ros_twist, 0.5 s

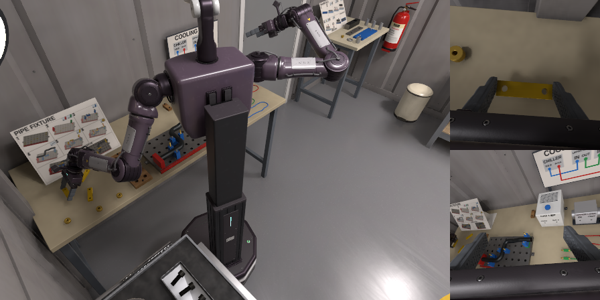R 373 -379 567, 62 61 -50, 51 -79 -33, 110. L 230 676 50, -17 55 -82, 95 30 0, 79. Base. Camera -818 340 1126, 64 -31 -70, -42 -91 0

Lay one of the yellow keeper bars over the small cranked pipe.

right_twist: {linear: {x: 0.001, y: -0.002, z: -0.001}, angular: {x: 0.00, y: 0.00, z: 0.00}}
right_gripper: {position: 0.110}
left_twist: {linear: {x: 0.116, y: -0.191, z: 0.059}, angular: {x: 0.00, y: 0.00, z: -0.55}}
left_gripper: {position: 0.070}
cmd_vel: {linear: {x: 0.000, y: 0.000}, angular: {z: 0.000}}
